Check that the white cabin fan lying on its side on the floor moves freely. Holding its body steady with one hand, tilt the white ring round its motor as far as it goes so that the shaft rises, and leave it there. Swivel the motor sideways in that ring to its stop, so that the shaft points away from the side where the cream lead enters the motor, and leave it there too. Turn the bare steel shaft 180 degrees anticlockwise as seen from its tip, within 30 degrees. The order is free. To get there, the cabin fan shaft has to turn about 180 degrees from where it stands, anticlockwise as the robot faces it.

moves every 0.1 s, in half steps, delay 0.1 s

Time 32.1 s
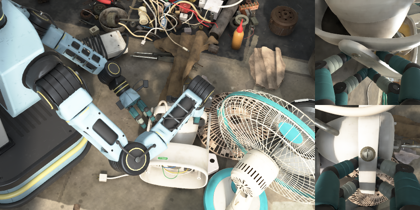C556 R536862488495597524507477597000t518493627i519506628m481507628r481493628e487812418 L500882490564542435508413452033t519521629i519471630m481495630r481505630e403817541

Lt500479492i501543479
R500494497
hold
hold
R500492500 L499492507
R502490504r499521487 L499490513
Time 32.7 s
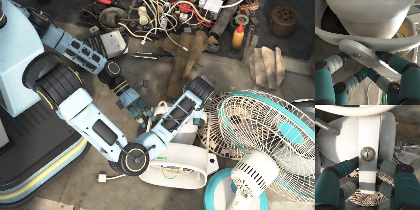C556 R536862487495597524507477597000t518493627i519506628m481506627r481493628e487812418 L500881491564542435508413452032t520520629i519471630m481495630r481505630e403817541

R500490511m499489496r499521487 L498490517
R499492518 L497492521
R497494521 L495492523
R498496520 L495494523t499480492i501542479
R499498513 L496496516i501542480
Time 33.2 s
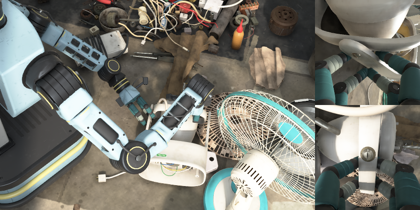C556 R535862490495597523507477597000t518493627i519506628m481506628r481492628e487812420 L500881494564542435508413451032t520520629i519471630m481495630r481505630e402817543

R502502504 L498498509i501541480
R501502496 L497498503i502542480
R502500491i499483491m499490495r499522486 L499498501i502542480
R502500489i499483491m499490495r499522486 L499498499i502542480
R502500489i499483491m499490495r499523486 Li502542479
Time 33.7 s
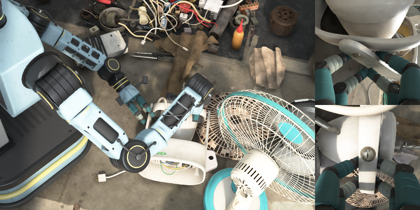C556 R535863491495597524507477597000t518493627i519506627m481506628r481492628e488812421 L500882495564541435508413452032t520520629i519472630m481495630r481505630e402817543

R501500490i499482491m499490495r499523485 L497496500i502542479
Ri499482491m499489494r499523485 Li502542479
Ri499482491m499489495r499523486 Li502542479
Ri499482491m499489495r499522486 Li502541480
Ri499482491m499490495r499522486 Li502541479
